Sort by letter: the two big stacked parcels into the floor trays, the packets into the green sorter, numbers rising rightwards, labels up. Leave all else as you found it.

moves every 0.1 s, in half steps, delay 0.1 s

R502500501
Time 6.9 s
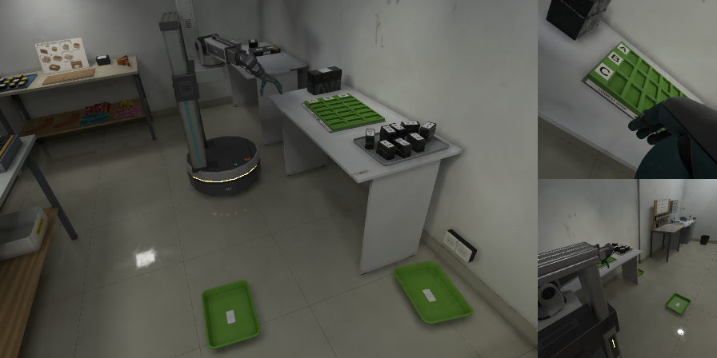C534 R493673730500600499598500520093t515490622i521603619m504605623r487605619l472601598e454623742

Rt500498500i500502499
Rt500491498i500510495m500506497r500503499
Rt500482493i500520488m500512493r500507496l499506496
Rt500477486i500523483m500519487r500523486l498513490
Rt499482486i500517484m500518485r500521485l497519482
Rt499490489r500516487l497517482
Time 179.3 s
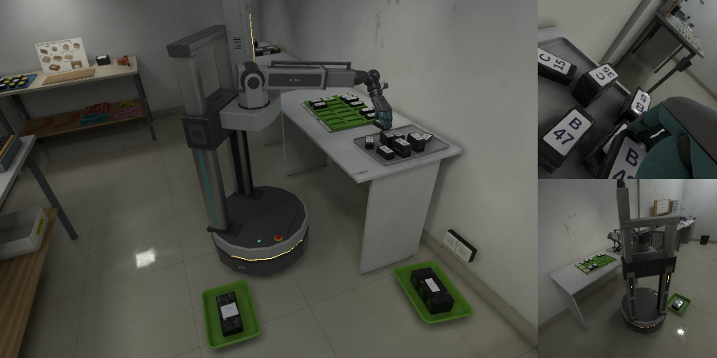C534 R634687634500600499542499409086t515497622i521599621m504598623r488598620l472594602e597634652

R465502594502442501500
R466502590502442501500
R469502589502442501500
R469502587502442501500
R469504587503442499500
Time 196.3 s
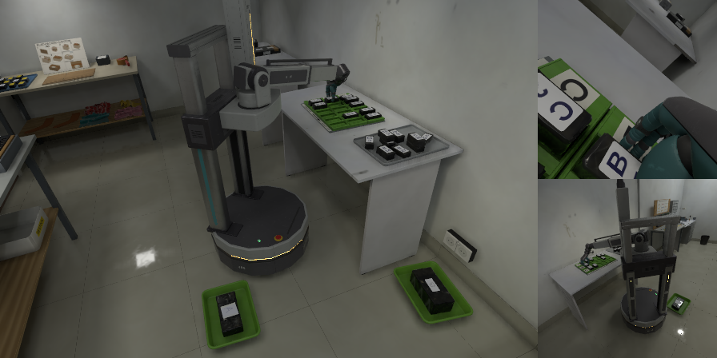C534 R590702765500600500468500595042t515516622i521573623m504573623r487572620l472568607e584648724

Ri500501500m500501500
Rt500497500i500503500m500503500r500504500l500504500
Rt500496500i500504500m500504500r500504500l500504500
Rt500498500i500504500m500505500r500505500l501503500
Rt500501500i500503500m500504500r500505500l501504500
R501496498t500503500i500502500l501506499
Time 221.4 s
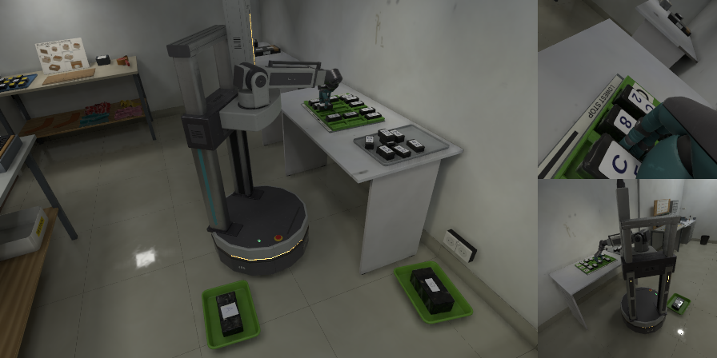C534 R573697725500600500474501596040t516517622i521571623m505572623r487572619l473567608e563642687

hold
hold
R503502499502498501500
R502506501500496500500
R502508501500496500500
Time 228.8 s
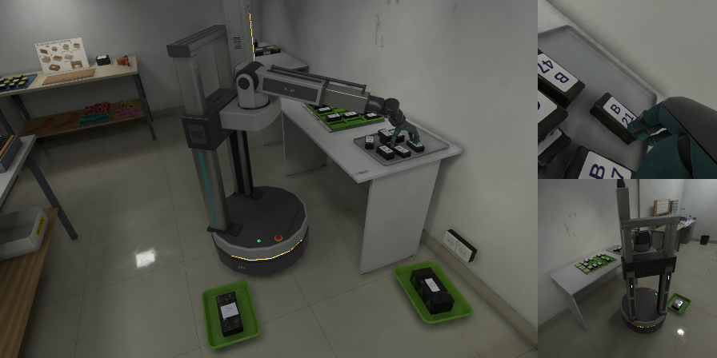C534 R648696592500600500597500526093t515493622i522601620m504602623r487604619l472600600e600643589

R500494500500546500500
R501494498498550499500
R500494500498552499500
R501494498500554500500
R501494498500554500500
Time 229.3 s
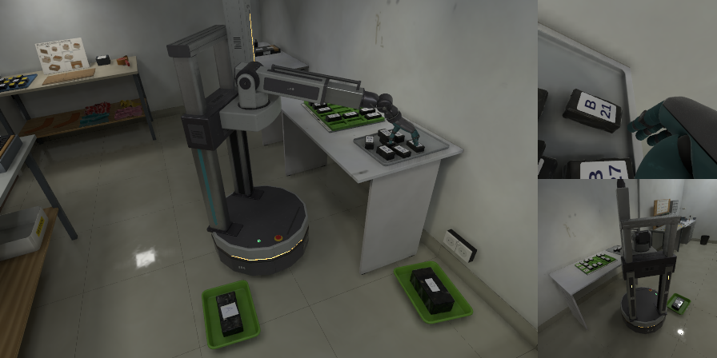C534 R648695593500600500598500481093t515492622i522601620m504603623r487604619l472600600e597641599

R501494498498554499500
R500494500498554499500
R501496498500554500500
R501496498499554502500
R501494498499552502500
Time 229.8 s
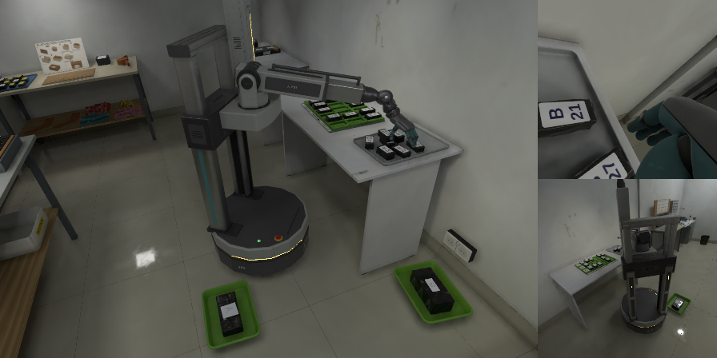C534 R648693592501600501576500436093t515492622i522601620m504603623r487604619l472600600e600640610

R499494497499548502500
R499496497499542502500
R499498496500530500500
R499500496500520500500
hold
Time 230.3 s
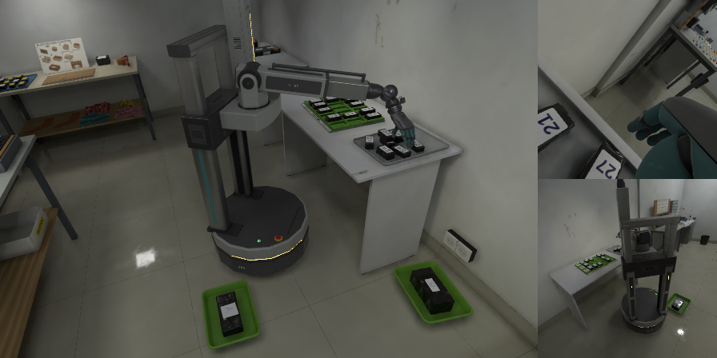C534 R648692592501600500548500412093t515492622i522601620m504603623r487604619l472600600e607639617

hold
hold
R500504500
R500508500
R501510498499500502500
R501512498
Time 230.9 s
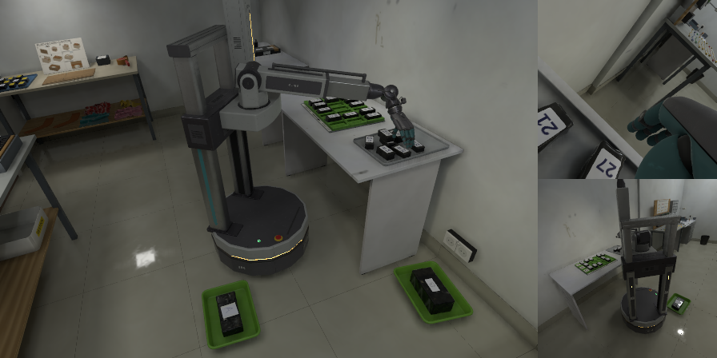C534 R648693592501600500545500411093t515492622i522601620m504603623r487604619l472600600e608640618

R501512498
R501510498
R501510498
R501512498
R501512498
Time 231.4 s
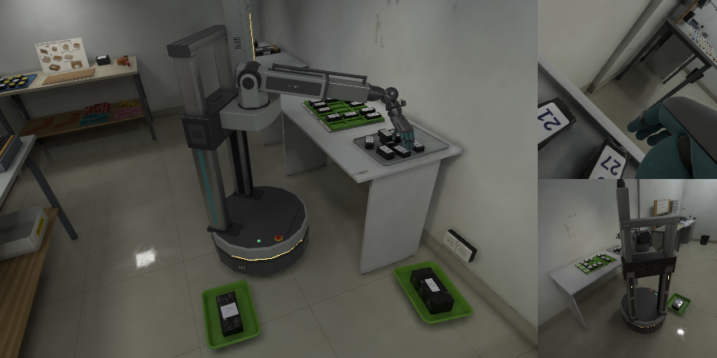C534 R648696592500600500545500411093t515492622i522601620m504603623r487604619l472600600e608643618

R499512497
R499512497
R501512498
R500510500
R500510500
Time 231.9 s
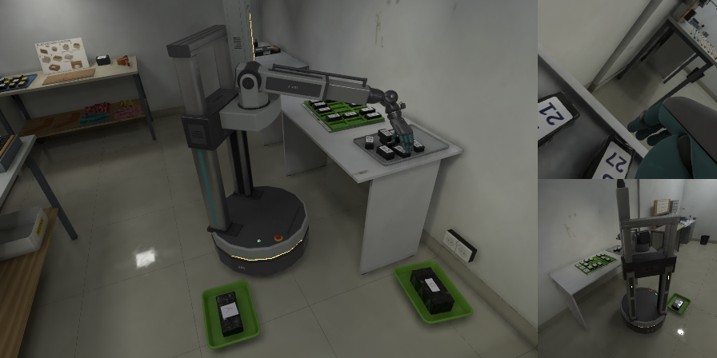C534 R648700592500600500545500411093t515492622i522601620m504603623r487604619l472600600e608646618

R501510498
R501512498
R499512497
R499512497
R501500498
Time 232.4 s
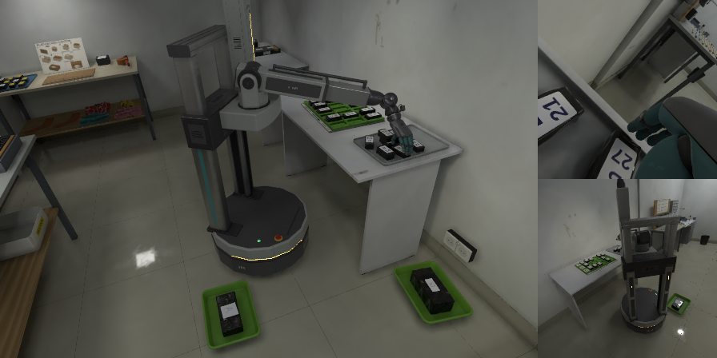C534 R648702592500600500545500411093t515492622i522601620m504603623r487604619l472600600e608648618

hold
hold
hold
hold
hold
R499480497
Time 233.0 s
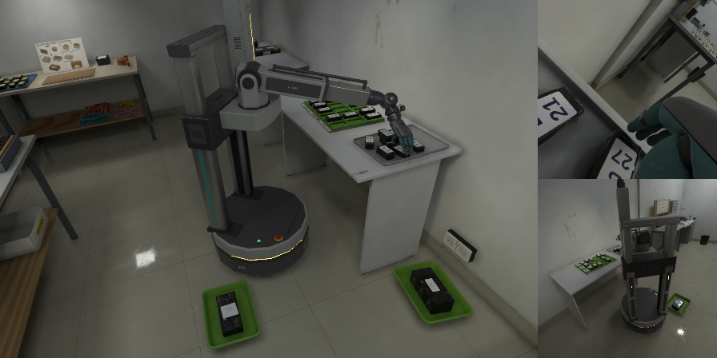C534 R648702592500600500545500411093t515492622i522601620m504603623r487604619l472600600e608648618

R499460497
R501454498
R501460498
R501476498
hold
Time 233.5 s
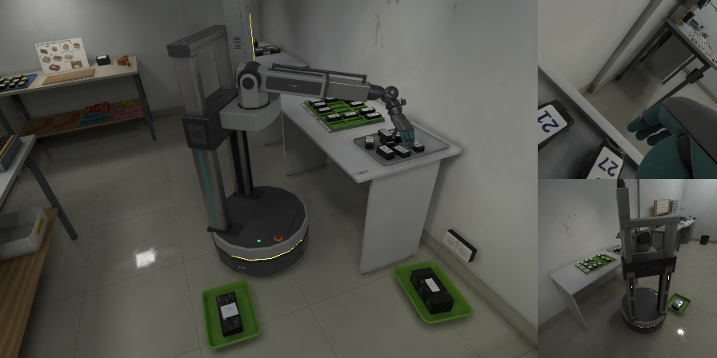C534 R648693592500600500545500411093t515492622i522601620m504603623r487604619l472600600e608640618

hold
hold
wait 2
R501506498
R501510498
R501512498
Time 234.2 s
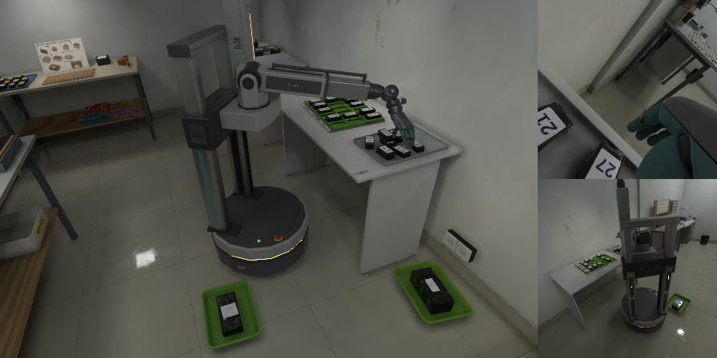C534 R648693592500600500545500411093t515492622i522601620m504603623r487604619l472600600e608640618

R499510497
R499510497
R501512498
R500512500
R500510500
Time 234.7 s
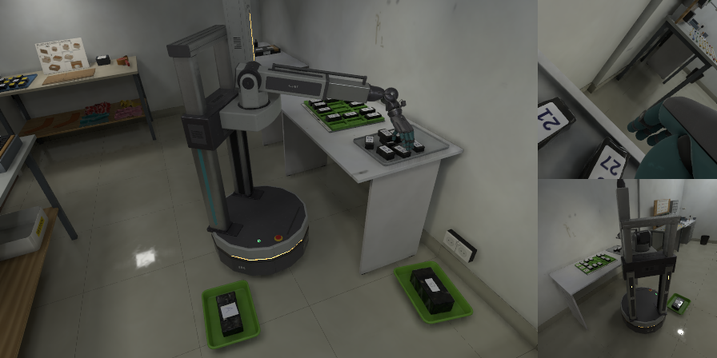C534 R648696592500600500545500411093t515492622i522601620m504603623r487604619l472600600e608642618

R501512498
R501512498
R499512497
R499510497
R501510498
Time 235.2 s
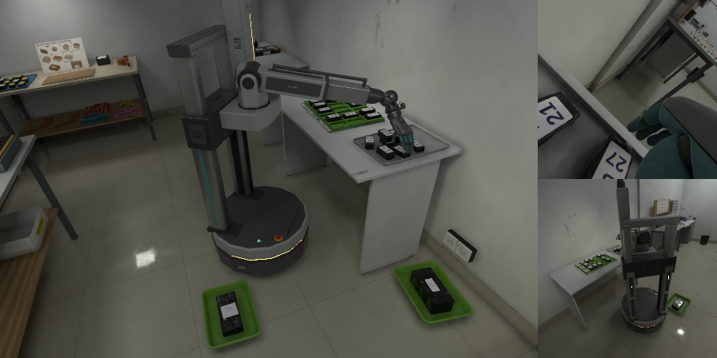C534 R648700592500600500545500411093t515492622i522601620m504603623r487604619l472600600e608645618

R501512498
R501512498
R501510498
R501510498
R498512499
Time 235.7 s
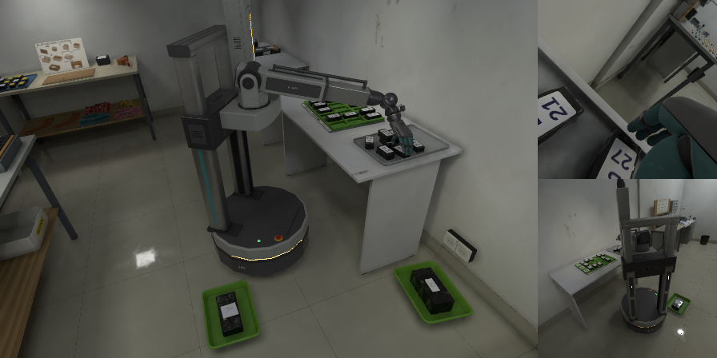C534 R648702592500600500545500411093t515492622i522601620m504603623r487604619l472600600e608648618

R498512499
R501512498
R501512498
R501508498
hold
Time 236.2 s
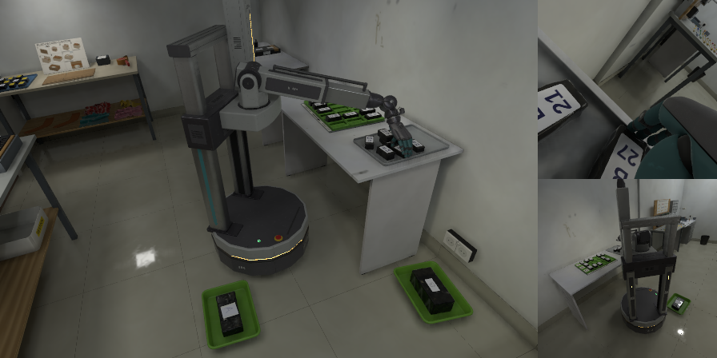C534 R648706592500600500545500411093t515493622i522601620m504603623r487604619l472600600e608650618

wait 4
Rt500502500i500498501m500499500r500498500l500499501
Rt500505500i500496501m500496500r500495500l500497502
Ri500496501
Rt499500500i500501500m500496500r500495500l500496502
Rt500503500i500499500m500499500l500498501
Rt500508501i499496501
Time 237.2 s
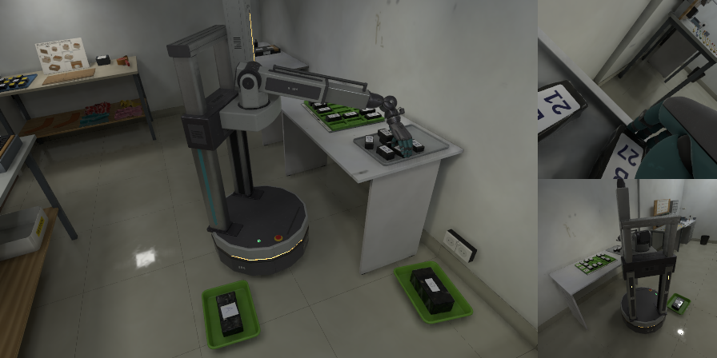C534 R648706592500600500545500411090t515495622i522600620m504601623r487598620l472596601e608651618

Rt501513502i499493502m500499501
Rm500498501
R501498498i500492502m500497501
R501484498t500510500m500497500
R500464500
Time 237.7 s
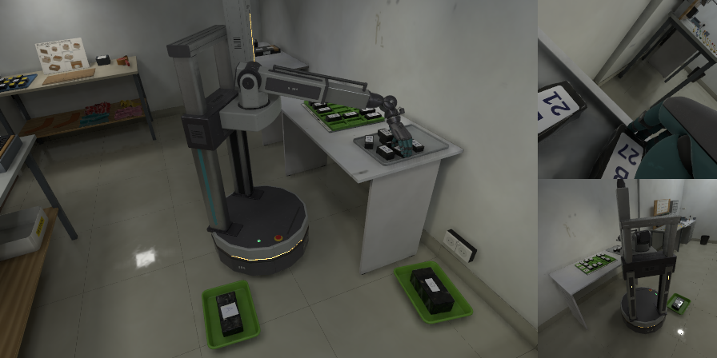C534 R648705592500600500545500411087t515498623i521600620m504600624r487597620l472595602e608651618

R499442502500496500500
R494428511500492500500
R485430543500484500500
R473444577500476500500
R464470602500470500500
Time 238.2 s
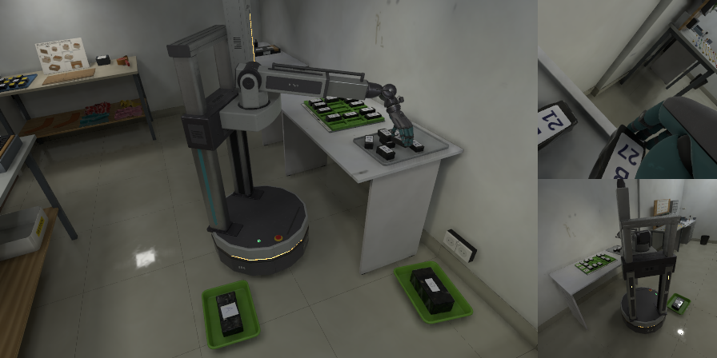C534 R647691596500600500551500414087t515498622i521600620m504599623r487597620l472595602e605638621

R459490615502466501500
R457500621502464501500
R457500621502462501500
R457500621502460501500
R457500621502460501500
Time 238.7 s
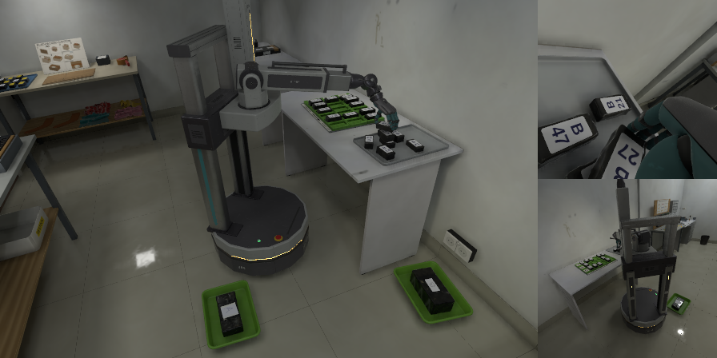C534 R636687627500600499575499434087t515497622i521599620m504599623r487597620l472595602e588634641

R459500621503460499500t502511501m500499500
R459500621503458499500
R457500621502458501500
R457500623504458501500
R459500621504460501500
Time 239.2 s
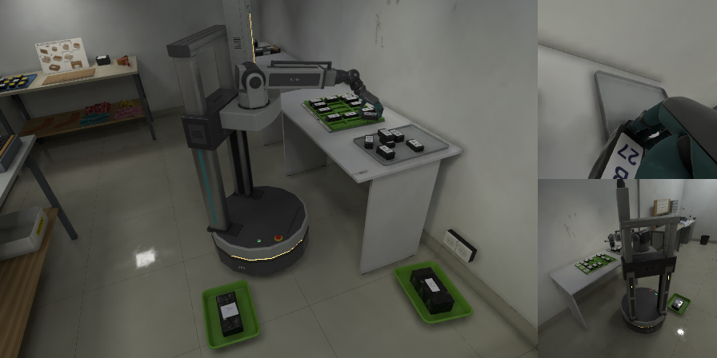C534 R624686661501600499594499467087t516497622i521600620m504599623r487597620l472595602e573634660

R459500621502460501500
R459500621502460501500
R459502621502462501500
R459500621504466501500
R461506616504468501500t500511501
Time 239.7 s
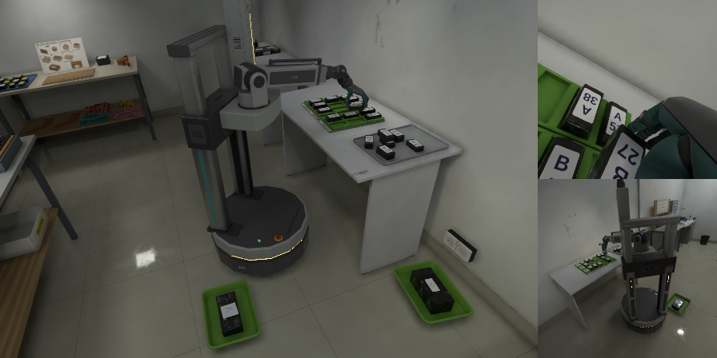C534 R613686694501600499600499503087t516497622i521600620m504599623r487597620l472595602e563633679

R468528597501470503500
R477548570501476503500
R489552538502486501500
R496544511
R500524500
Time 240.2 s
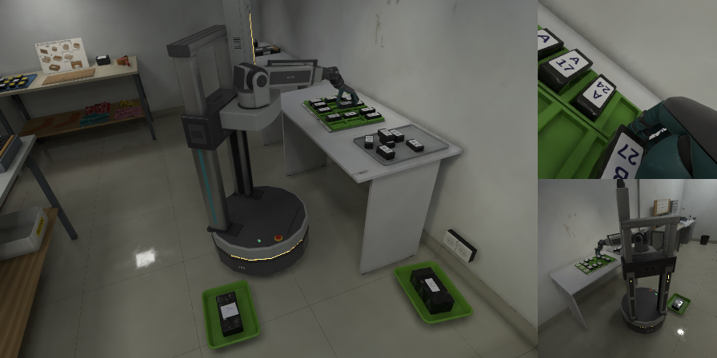C534 R606694717500600499597500526087t515498622i521600620m504600623r487597620l472595602e559640692

R503508499502500501500
hold
hold
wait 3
R501498496
hold
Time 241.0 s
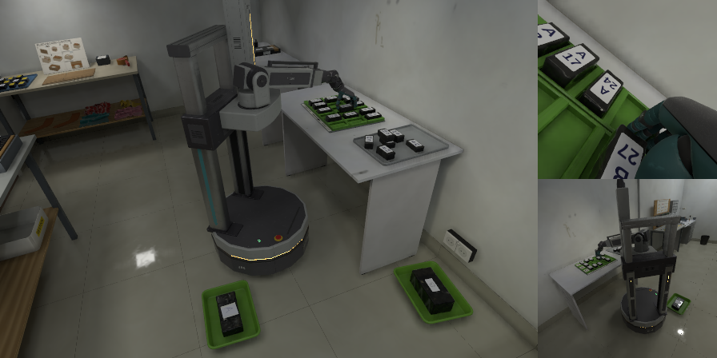C534 R606698717500600500596500527087t515498622i521600620m504600623r487597620l472595602e560643692

hold
hold
R500502500
R497506501
R497508501500502500500
R500510500
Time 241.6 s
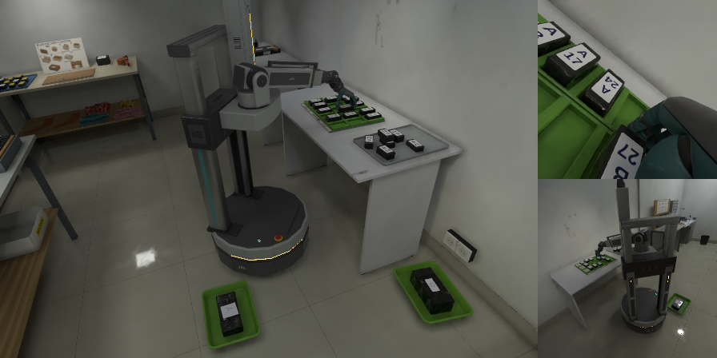C534 R605699717500600500596500526087t515498622i521600620m504600623r487597620l472595602e559643692

R501510498
R501510498
R501510498
R501512498
R501510498
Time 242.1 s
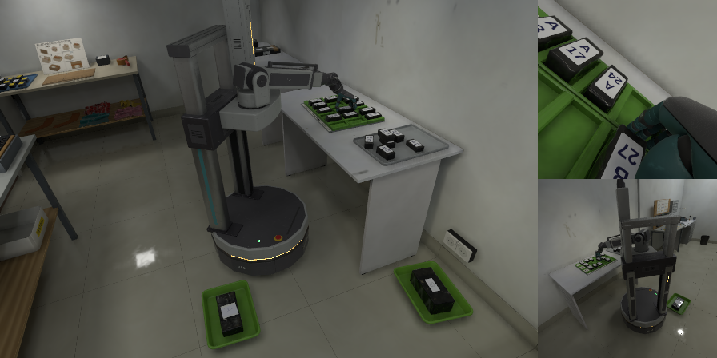C534 R605702717500600500597500526087t515498622i521600620m504600623r487597620l472595602e559646693

R501510498
R501510498
R501510498
R501510498t499510501i500492502
R501500498
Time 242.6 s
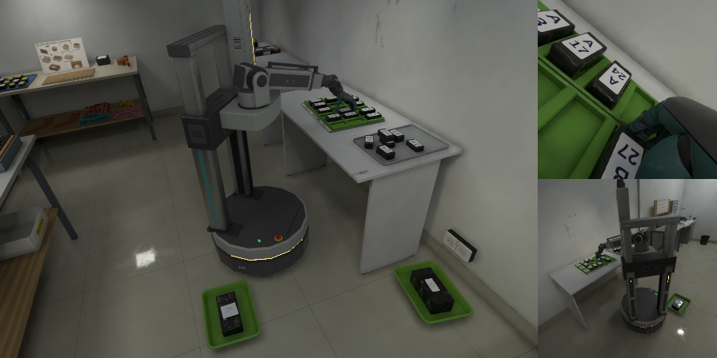C534 R605704717501600500597499526087t515497622i521600620m504600623r487597620l472595602e559648693

hold
hold
Rt501512501i499491502m500497500r500498500l500499500
hold
hold
Rl501499501
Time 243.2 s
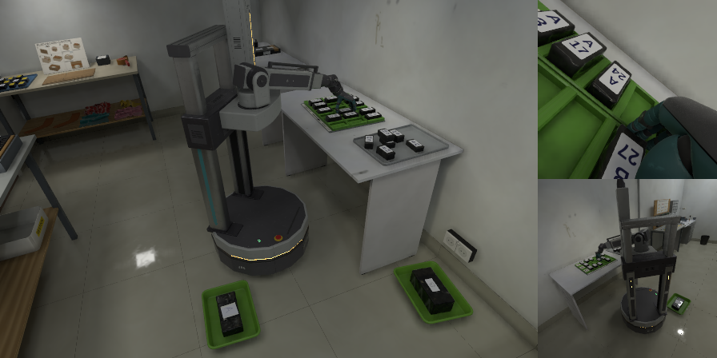C534 R605704717500600500597500526087t514497622i521599620m504599623r487595620l472594602e559648693

Rt500505500i500496501m500499500l500500501
Rt499500500i500501500m500501500
Rt500499500r500501500l499502499
Rm500501500r500502500
Rt500499500i500501500m500501500l500501499
Rt500498500m500502500r500502500l500501499
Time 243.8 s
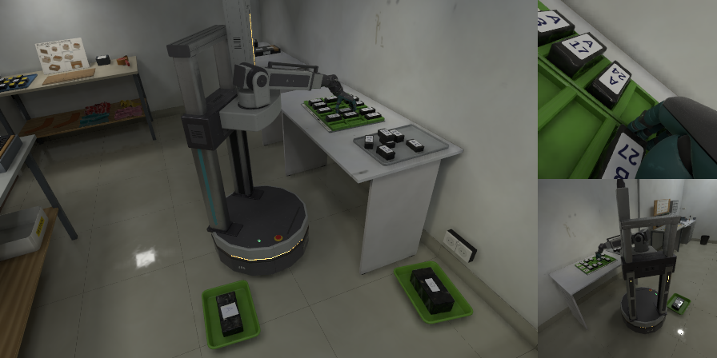C534 R605704717500600500597500526089t514496622i521601620m504600623r487596620l471595602e559648693

R501490496l501500500
R501474496i500499500l500499500
R509464486502504501500t500498500m500501500r500502500l500501500
R520462467502510501500r500505500l500503499
R537472439500520500500l500504498
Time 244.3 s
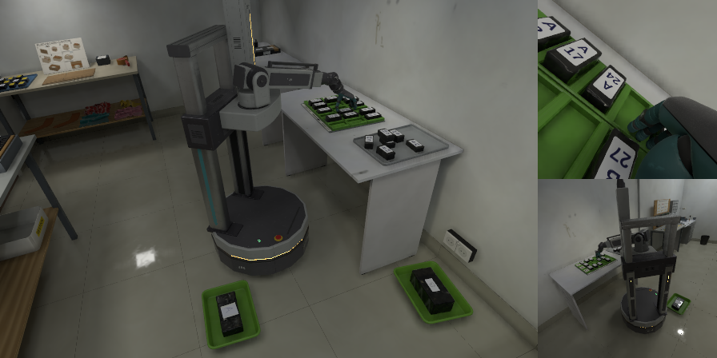C534 R606700716500600500597500525092t514494622i521601620m504602623r487598620l472595602e560644692

R553484410498530499500
R563494395500538500500
R565498387500544500500
R567498388498546499500
R567498388498548499500
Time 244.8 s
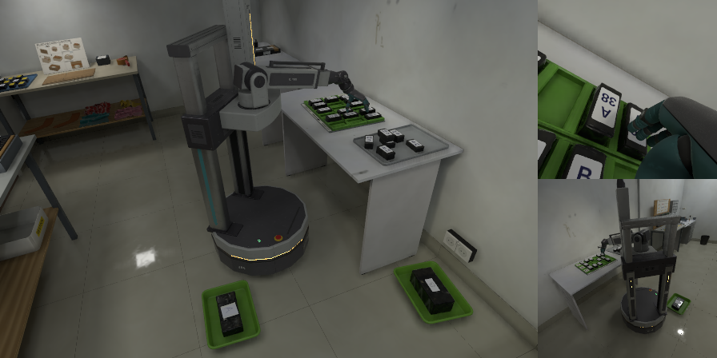C534 R619696693500600501600500496093t514493622i521601620m504602623r487602620l472599600e569641679

R567498388498550499500
R565498387498550499500
R567498388498550499500
R567500388498552499500
R567500388497552501500
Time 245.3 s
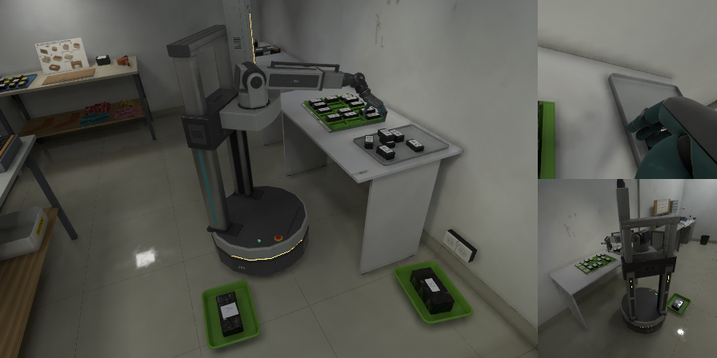C534 R636695663500600501588501452093t514493622i521601620m504602623r487602620l472599600e587641666

R567500388497552501500
R567500388498550499500
R565500387498548499500
R567500388498546499500
R567500388498544499500
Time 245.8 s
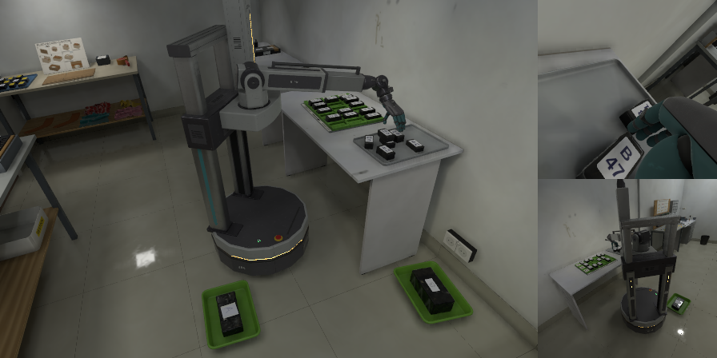C534 R654695634499600501557501418093t514493622i521601620m504602623r487602620l472599600e611641651

R563502393498540499500
R559504400498534499500
R546508423498524499500
R529510449498514499500
R514508473
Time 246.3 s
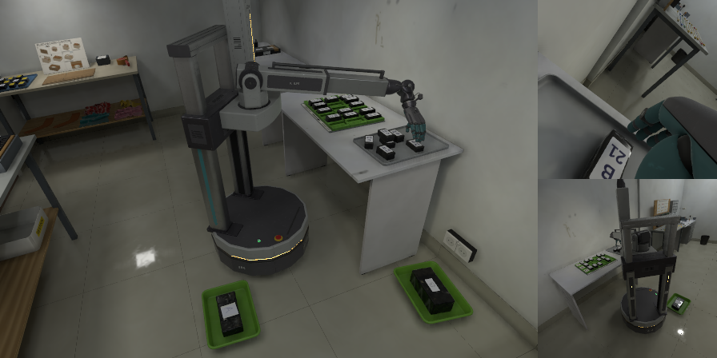C534 R669696607500600501526501404093t514493622i521601620m504602623r487602620l472599600e634643633

R504504489
R501502496500500500500
hold
hold
hold
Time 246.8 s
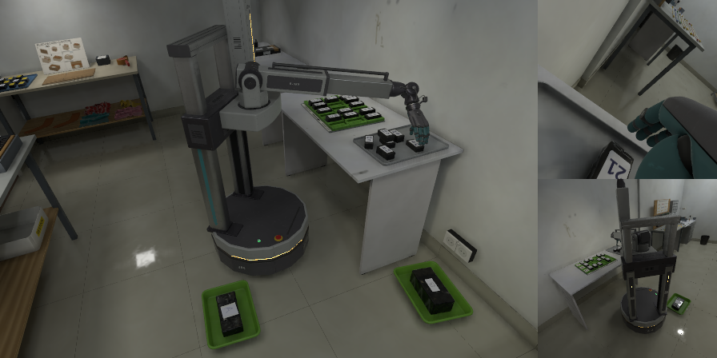C534 R671697604500600500524500403093t514493622i521601620m504602623r487602620l472599600e636644630

hold
R498500499
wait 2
Rt501498500i500502500m500502500r500501500l500502499
Rt501495499i500505498m500505499r500505499l500504497
Ri500504499
Rt500497499
hold
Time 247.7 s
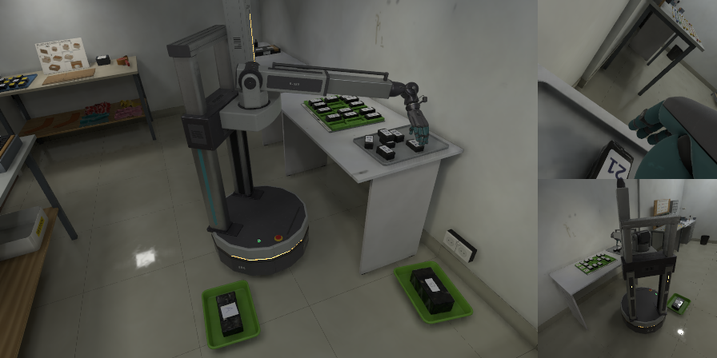C534 R671697604500600500524500403093t515490621i521605619m504606622r487607619l472602598e636644630

R497510501
R496530505
R497540503
R498536499
R499524497
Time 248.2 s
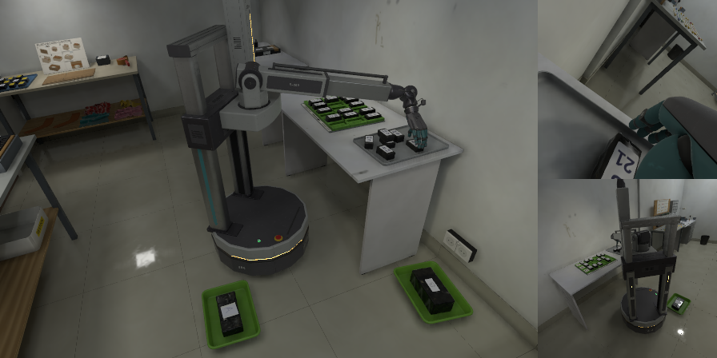C534 R670702605500600500524500403093t515489621i521605618m504607622r487608619l472603597e636648631

R499510497
hold
hold
Ri500499500r500499501l500501500
R501500498t500503501i500495502m500496501r500495501l500498502
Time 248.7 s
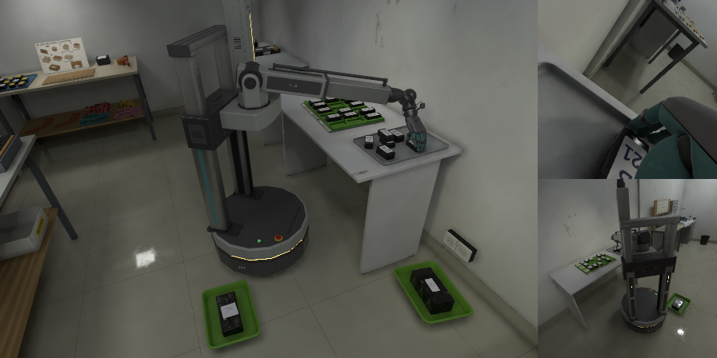C534 R670706605500600500524500403093t515489621i521605618m504607622r487608619l472603597e636651631

Rt500507501i500492503m500493501r500492501l500495503
Rt500510501i500490503m500490501r500490500l500493504
Rt500509500m500494500r500496500l501493504
Rt499500500i500501500m500495500r500496500
Rt500502500i500499500m500501500r500496500l500498501
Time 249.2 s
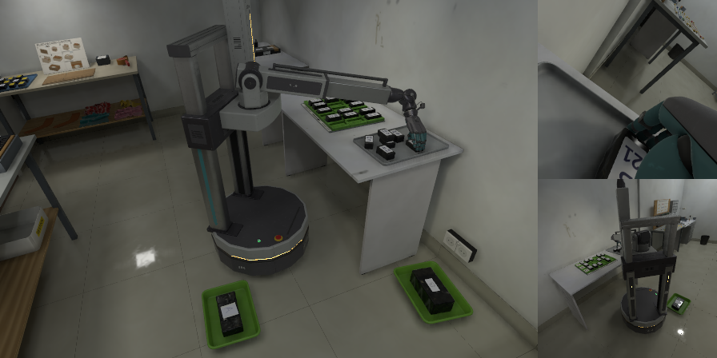C534 R670706605500600500524500403088t515496622i522598621m504598623r487598620l472596601e636651631

Rt500507501i499495501m500499500l500498501
Rt500513502i499493502m500498501r501500500
R500488500t500514501m500497500r500499500
R500472500
R495454507500496500500i500492502
R486438521500490500500i500493502r500497501
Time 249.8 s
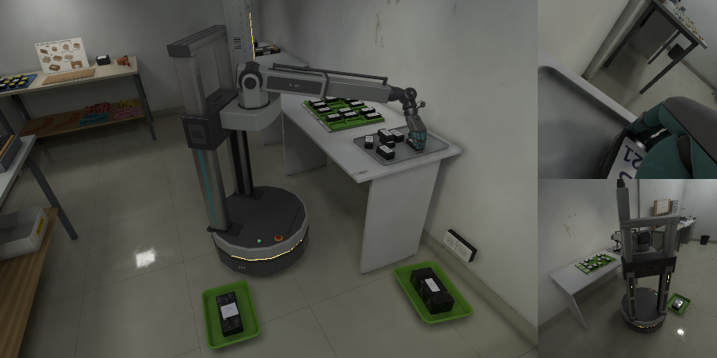C534 R670703605500600500524500403087t515496622i521598621m504597623r487597619l472593603e636649631

R469440551500482500500
R453456585500472500500
R443474607500466500500r501499500
R438488616500462500500
R436498615500460500500
